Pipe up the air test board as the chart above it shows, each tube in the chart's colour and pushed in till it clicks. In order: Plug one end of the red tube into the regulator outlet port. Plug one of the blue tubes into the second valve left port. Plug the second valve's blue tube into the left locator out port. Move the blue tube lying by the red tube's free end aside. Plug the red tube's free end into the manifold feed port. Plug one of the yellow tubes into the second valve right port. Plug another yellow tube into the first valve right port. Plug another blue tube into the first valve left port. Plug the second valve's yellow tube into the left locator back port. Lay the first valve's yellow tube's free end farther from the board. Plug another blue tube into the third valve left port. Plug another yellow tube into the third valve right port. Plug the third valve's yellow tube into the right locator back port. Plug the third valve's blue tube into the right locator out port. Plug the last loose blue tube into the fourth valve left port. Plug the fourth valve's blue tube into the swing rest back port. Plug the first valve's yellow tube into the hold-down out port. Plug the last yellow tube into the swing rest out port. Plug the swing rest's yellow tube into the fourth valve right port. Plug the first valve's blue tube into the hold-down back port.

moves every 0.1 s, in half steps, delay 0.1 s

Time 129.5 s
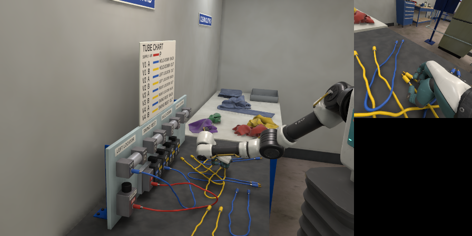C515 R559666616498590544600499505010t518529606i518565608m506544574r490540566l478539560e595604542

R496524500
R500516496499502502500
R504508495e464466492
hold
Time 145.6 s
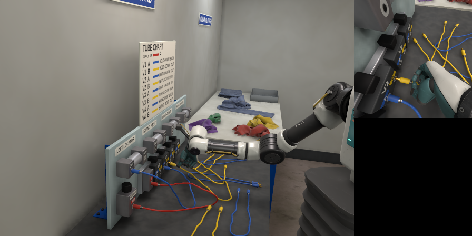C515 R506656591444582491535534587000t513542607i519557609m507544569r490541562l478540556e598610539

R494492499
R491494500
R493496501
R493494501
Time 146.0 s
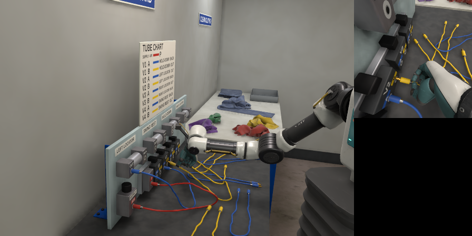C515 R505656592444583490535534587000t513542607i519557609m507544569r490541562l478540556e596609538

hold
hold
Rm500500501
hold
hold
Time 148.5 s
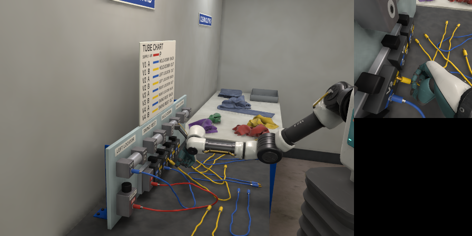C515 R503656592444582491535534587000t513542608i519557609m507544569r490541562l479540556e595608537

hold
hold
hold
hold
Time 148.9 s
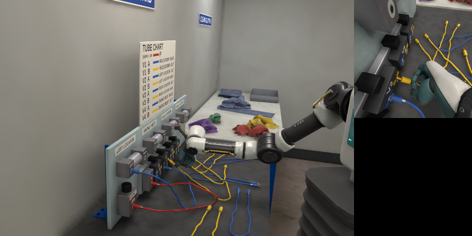C515 R503656592444582491535534587000t513542608i519557609m507544569r490541562l479540556e595608537

hold
R494492499
R485490500
R476488500
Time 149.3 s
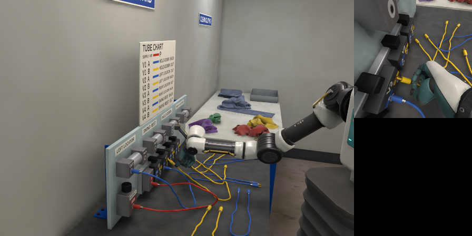C515 R502656592444582491535534587000t513542608i519557609m507544569r490541562l479540556e593607537

R475492502
R478494501
R485498500
R492500499
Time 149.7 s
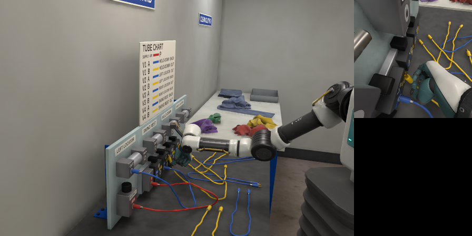C515 R497655592444582490535534587000t514542608i519556609m507544569r490541562l479540556e586604534

R498500499t504507496
R502500501t504508495i501493496m500500499r500500499l500500499
R503498503t504509495
R511496500t504509494m500500498r500501498
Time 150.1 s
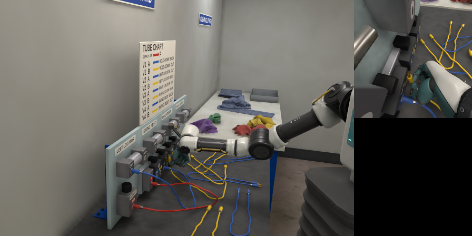C515 R496656593444582491535534587000t514542608i519556609m507544569r490541561l479540555e585603534

R521492497t504510494i501492495l500500499
R527492493i501491495m500500498
R525492494i501492496r499500499l500501499
R516494494t504507496i501495497m499500500
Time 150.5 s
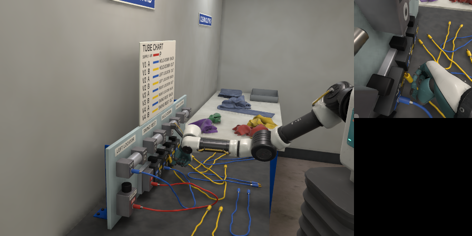C515 R500656592444582491535534587000t514542608i518556608m507544566r490542560l478540554e591606536

Rm500500502r500500501l501500501
hold
Rm500500502
Rr500499501
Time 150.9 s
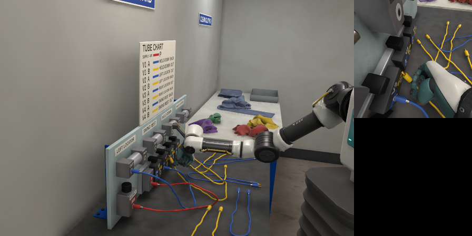C515 R501656592444582491535534587000t515542608i518556608m506544568r490542561l479540555e592607536

hold
hold
Rt504505497i501496498m500500501r500500501l500500501
Rt503498498i500501499m500500502r500500502l500500502
Rt503491499i499507499m500500502r500500504
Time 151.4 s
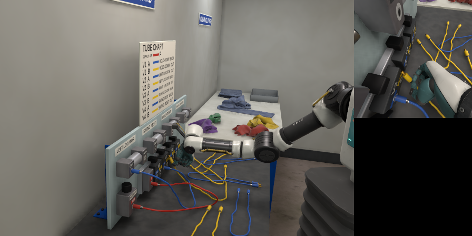C515 R501656592444582491535534587000t517541607i519556607m506544570r490541563l479540557e592607536

Rt502488499i499509500m500500502r500499503l500500502
Rm500500502r500500502l500500502
Rm500500502r500500501
Rm500500503l500499501
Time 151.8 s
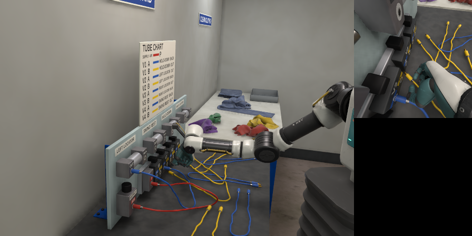C515 R501656592444582491535534587010t518530607i518565608m506544573r490540566l478540559e592607536

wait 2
R503496497
R505496498l501500501
hold
R505496498
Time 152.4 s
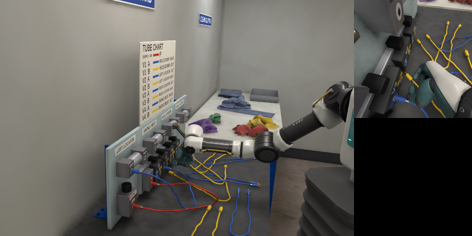C515 R501656592444582491535534587010t518529607i518565608m506544574r490540566l479539560e592607537

hold
hold
hold
R505496498499492497500
R508498497498486495500
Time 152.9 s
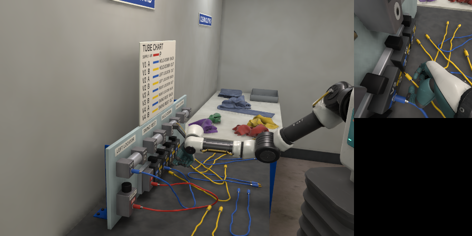C515 R501656592444582490535534587010t518529607i518565608m506544574r490540566l479539560e593607537

R511502496498484495500
R508504497498486495500
R505504498497490497500
R503502499
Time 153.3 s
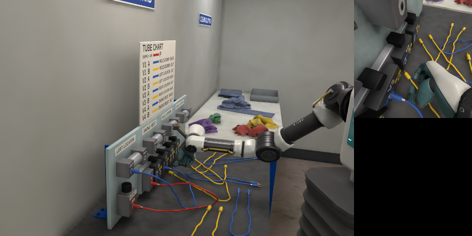C515 R503657591449584484527534590010t518529607i518565608m506544574r490540566l479539560e594607538

hold
hold
hold
R500504500512496497500
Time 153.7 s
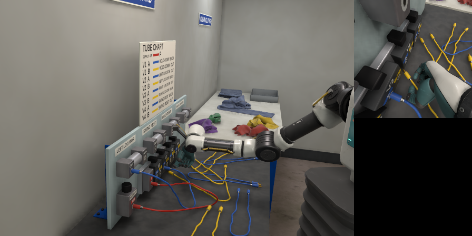C515 R503658591449584482526535590010t518529607i518565608m506544574r490540566l479539560e593607538

R498512504524494496500
R497520507531492494500
R496524509534490493500
R496532509535490492500
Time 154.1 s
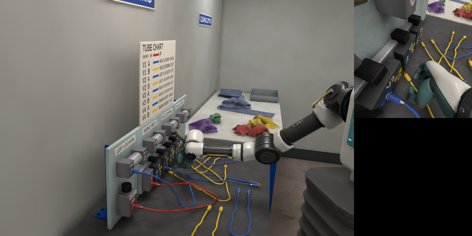C515 R502663594454589498521513597010t518529607i518565608m506544574r490540566l479539560e591608534

R498538505532490493500
R499532502521494497500
R503524499512498499500
R503510499504500500500
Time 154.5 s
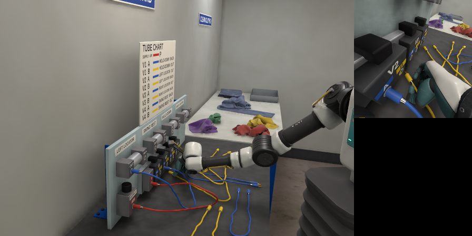C515 R501670595457590508518500598010t518529607i518565608m506544574r490540566l479539560e587608529

hold
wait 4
R505494498
hold
hold
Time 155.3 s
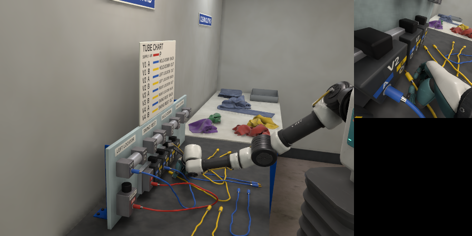C515 R502670595457590508518499598010t518529607i518565608m506544574r490540566l479539560e587608529

hold
Rt499505500i500495500
hold
Rt500504500i501495500
Ri501495500
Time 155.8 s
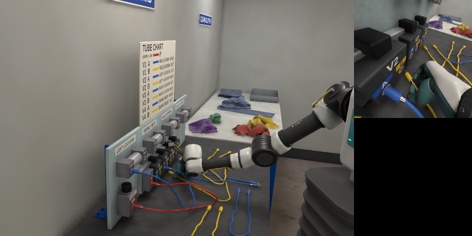C515 R502670595457590508518499598004t517534607i518561608m506544574r490540566l479539560e587608529

Ri501495500
Rt500502500i500495500
Rt500503500i500495500
Ri500500499
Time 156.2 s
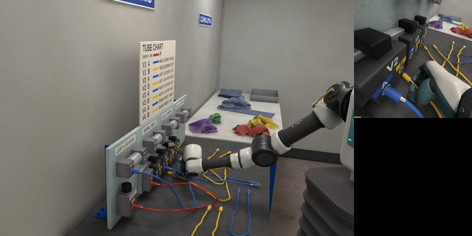C515 R502670595457590508518499598000t518535607i519556609m506544574r490540566l479539560e587608529

Rt500504499
Rt500504499
hold
Rt500504500
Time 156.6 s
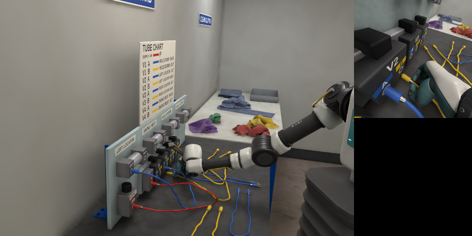C515 R502670595457590508518499598000t517537607i519557608m506544574r490540566l479539560e587608529

Rt500504500
Rt500505500
Ri500499500
Rt501505499
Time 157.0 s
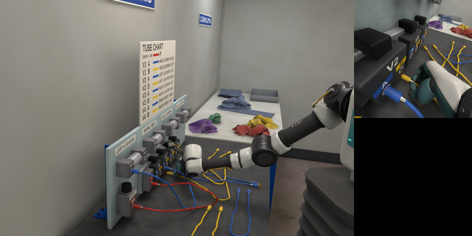C515 R502670595457590508518499598000t517540608i518558609m506544574r490540566l479539560e587608529

Rt501501498
Rt501505496i501494497m500500499r500500499l500500499
R503494497m500500497r500500498l500500498
R503488497r500500497l500500497
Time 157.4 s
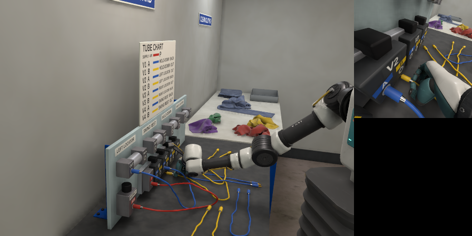C515 R502670595457590508518499598000t517540607i519557608m506544574r490540565l479539559e587608529

R508482497m500500497
R525478494
R541478488r500501499
R547472484m500500499
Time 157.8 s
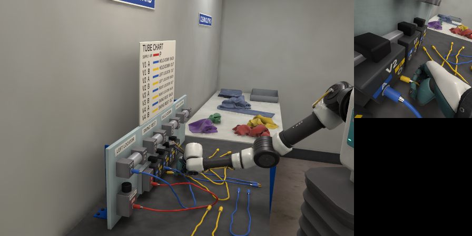C515 R504667595457590508518499598000t517541607i519557608m506544570r490540563l479539557e595612531

R541464483
R529454485
R517452488
R506466492m500500501
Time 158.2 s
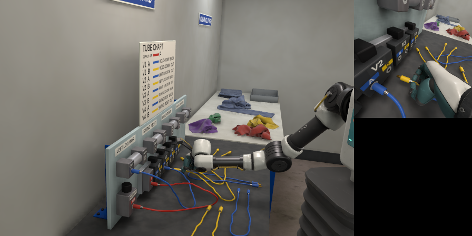C515 R512659592457590508518499598000t517540607i519557608m506544570r491541562l479539557e605616535

hold
R501496498
Rr499500501
hold
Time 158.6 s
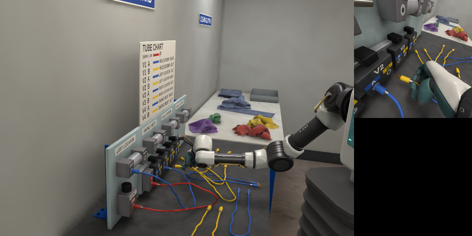C515 R512658592457590508518500598000t517540607i519557608m506544571r490541563l479539557e605616536

hold
hold
R501496498
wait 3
R493492492500506504500
R485488489500510509500
R487488490502510510500
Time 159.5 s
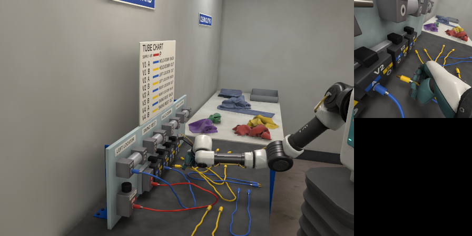C515 R510657591455589510521500598000t517540607i519557608m506544571r490541563l479539557e603616534

R494490493502508505500
R498494495
hold
hold
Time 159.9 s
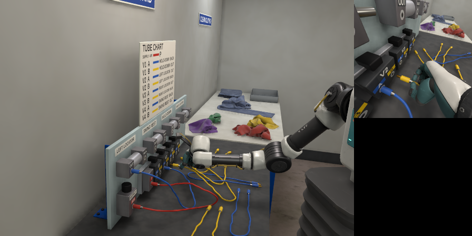C515 R509656590453588512525500597000t517540607i519557608m506544571r490541563l479539557e602616533

hold
R493494501
R485494504
R483496503
R490498502
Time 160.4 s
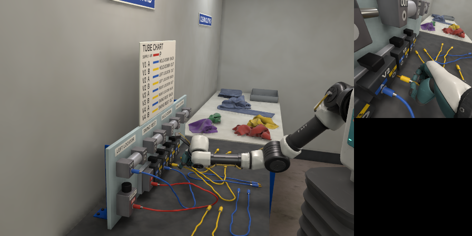C515 R506656591453588512524500597000t517540607i519557608m506544571r490541563l479539557e599614532

R493496501
R493494501
R493494501
R494496499
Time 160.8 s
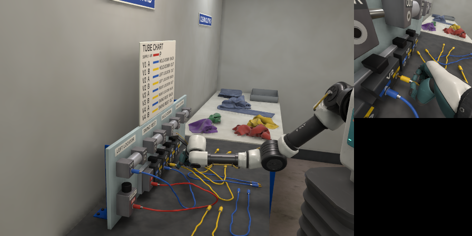C515 R505656591453588512525500597000t517540607i519557608m506544571r490541563l479539557e596613531

R494496499
R494496499
hold
hold
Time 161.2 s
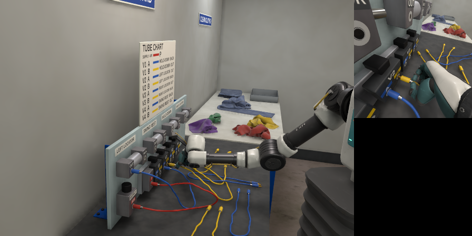C515 R504656592453588512525500597000t517540607i519557608m506544571r490541563l479539557e595613531

hold
R487490499
R481488498
R474488499
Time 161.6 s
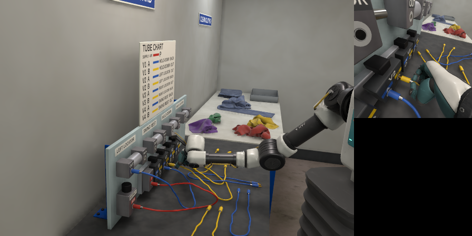C515 R503656592453588512525500597000t516540607i519557608m506544571r490541563l479539557e594612531

R471492500
R469494501
R471494500t503507497i501493497r500500499
R478498501
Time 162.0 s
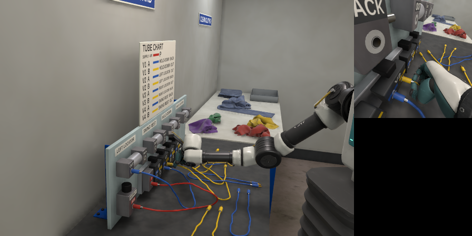C515 R501656593454588512525500597000t515540606i518558608m506544571r490541563l479539557e590609529

R478498501t503508496i501492496m500500499
R477498503
R479498503t504509495i502491496r500500499l500501499
R487496501
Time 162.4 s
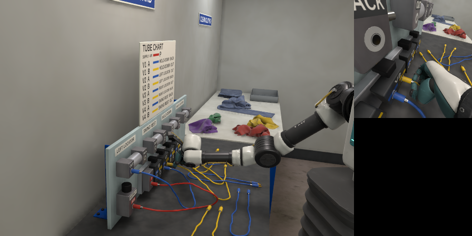C515 R501656593454588513526500597000t515540606i518558607m507544570r490541562l479539556e589609529

R495492498t504511495i502490496m500500499
R502492495499498502500
R508492493t504512494i502489495m500500499r500500499l501500499
R508494493
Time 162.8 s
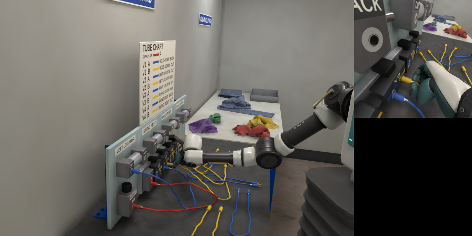C515 R501656592453587512525500597000t516541607i520558609m507544569r490541561l479540555e592611530

Rt504513493i502487493m500500499
R505494494
Rt502514491i499486491m500500499
hold
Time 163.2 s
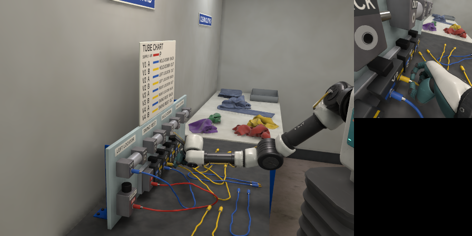C515 R502656592453588512525500597000t519540608i526558610m507544568r490541561l479540555e594612531

Rt501516489i496485489m500500499r500501499l500500499
hold
R502494495
R507496494t503517488i502484489m500500499r500500499
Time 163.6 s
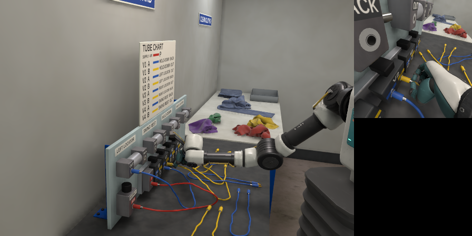C515 R502656592453587512525500597000t517541607i518558608m507544567r490542560l478540554e593612530

R509496495i503483490l500501499
R510496498t503518487i503483489r500500499
Ri503482488m500500499
Rt503519486
